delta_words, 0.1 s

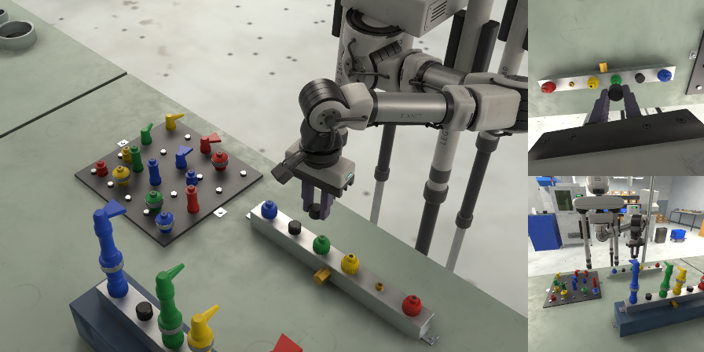R 94 807 799, 1 100 0, -80 1 60, 24. Base. Camera 966, 0 67 74, 100 0 0

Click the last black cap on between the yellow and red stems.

R right 44 up 2 near 31 ccw 3 close 22 B500500500
